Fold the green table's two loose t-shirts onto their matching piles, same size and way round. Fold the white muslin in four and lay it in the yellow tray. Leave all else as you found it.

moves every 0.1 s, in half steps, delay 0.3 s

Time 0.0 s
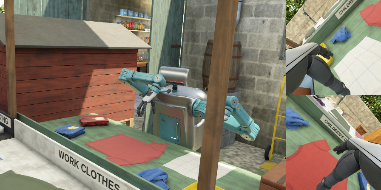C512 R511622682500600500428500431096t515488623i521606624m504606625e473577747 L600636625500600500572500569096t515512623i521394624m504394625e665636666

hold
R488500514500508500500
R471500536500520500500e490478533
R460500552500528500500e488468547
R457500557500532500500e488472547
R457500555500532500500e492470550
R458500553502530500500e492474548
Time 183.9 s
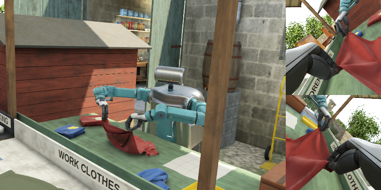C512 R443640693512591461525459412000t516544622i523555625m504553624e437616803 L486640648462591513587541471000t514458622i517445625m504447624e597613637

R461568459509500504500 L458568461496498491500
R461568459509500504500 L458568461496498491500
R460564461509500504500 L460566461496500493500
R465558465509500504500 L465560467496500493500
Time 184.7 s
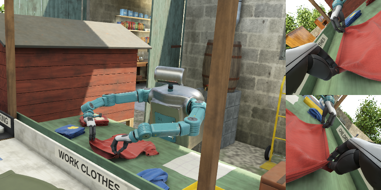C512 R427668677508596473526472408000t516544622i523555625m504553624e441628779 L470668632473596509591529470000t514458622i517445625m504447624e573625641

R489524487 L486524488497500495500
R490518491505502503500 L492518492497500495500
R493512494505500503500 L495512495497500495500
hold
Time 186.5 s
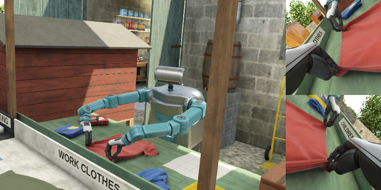C512 R424673671505598480527479406000t516544622i523555625m504553624e447627764 L464673629480598506593521469000t514458622i517445625m504447624e558626647

R514496485 L486496513
R514498487 L486498513e491490504
R511500488 L486500513
R511502488 L489502512
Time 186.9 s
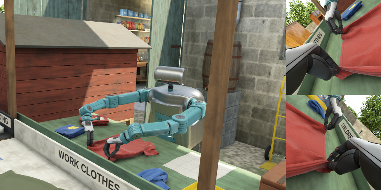C512 R426671668505598480527479406000t516544622i523555625m504553624e448626762 L461671632480598507593521469000t514458622i517445625m504447624e557626648

R511506488 L491506510
R511510488 L491510510
R509512490 L489512510
R509516490 L489514510
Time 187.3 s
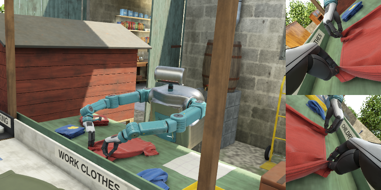C512 R429671666505598480527479406000t516544622i523555625m504553624e448626761 L458671635480598506593521469000t514458622i517445625m504447624e555625649

R508518492 L491518510
R508518492 L492518508
R505510495 L495510505
hold
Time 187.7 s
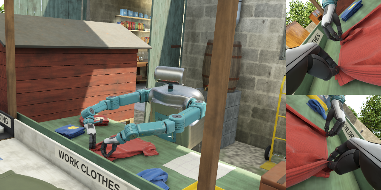C512 R431674663506598480527479406000t516544622i523555625m504553624e450627759 L456674637480598507593521469000t514458622i517445625m504447624e553626651

R500500500
hold
L500502500
hold
L495502505
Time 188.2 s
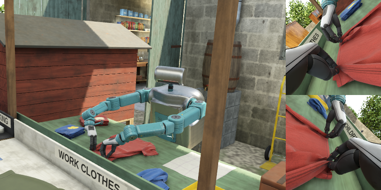C512 R432676663505598480527479406000t516544622i523555625m504553624e451629758 L455676638480598507593521469000t514458622i517445625m504447624e552627652

R498502501 L487502511
L486502513
L489502510t504479491i503517493
L492502506t503485494i503514494m500503498
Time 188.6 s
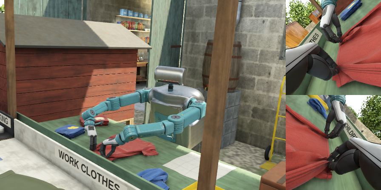C512 R432676662505598480527479406000t516544622i523555625m504553624e451629758 L455677639480598507593521469000t514458622i517445625m504447624e551627652

R500500502 L493500504t501498499i503505498m500498500
L495498503t500508502i502497500m500493501
L495498503t499508502i502497500m500494501
L495498503t499513502i501492501m500492501
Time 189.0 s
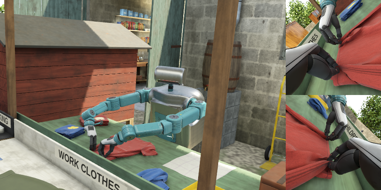C512 R432676663505598480527479406000t516544622i523555625m504553624e451629758 L452677641480598507593521469000t516457622i519444625m504447624e549628654

Lt500506501i501496501m500497501
L496498501t500507500i500493500m500494500
L495498503t500501500i500498500m500498500
L490498508t500503500i500496500m500496500
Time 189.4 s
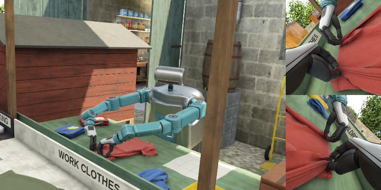C512 R431677663505598480527479406000t516544622i523555625m504553624e451629758 L451676641480598507593521469014t515468625i521439625m504439625e548628655

L487500509i500498500m500498500
L487498509t500502500i500498500m500498500
R500500498 L492496508t500502500m500499500
R504500493 L497486503i500499500m500499500
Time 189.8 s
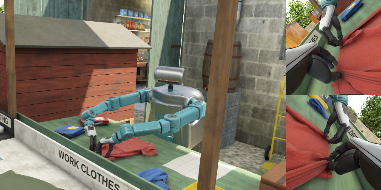C512 R431677663505598480527479406000t516544622i523555625m504553624e451629758 L450676642480598507593521469021t515471625i521435626m504435625e547627656

R509500490 L502474499t500502500i500498500m500498500
R514500487 L510460494
R514502485i497484493 L514452493t500502500i500498500
R509502488t502513494i497488495m501496498 L518454492m500499500
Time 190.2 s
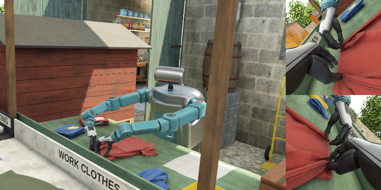C512 R432677662506598480527479406000t516544622i523555625m504553624e451629757 L448674643480598506593521469025t515473625i521433625m504433625e545627657

R504500493t500501500i498497499m500501500 L518460494m500499500e521470481
R503500497t499490502i498504500m500506501 L518470494499502496500e513474489
R503500497m500505501 L518476492499506496500t500501500i500499500m500499500e505482495
R501500496t501486502i499508500m500509501 L518482492499508494500e502488499
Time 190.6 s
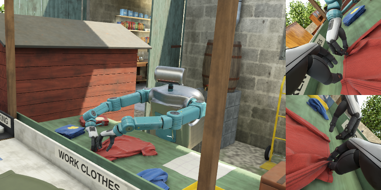C512 R434677659506598480527479406000t515544622i523555625m504553624e453629755 L452665642480598506593521469029t515475624i521431626m504431625e549622653

R501496496t500494501i499504501m500503501 L521484491498508493500m500499500
R503498497t500493500i500507500m500506500 L524486494498508493500
R503498495t500498500i500502500m500502500 L527486492497508495500t501501500i500499500
R507498489t500496500i500504500m500504500 L529488491497508495500
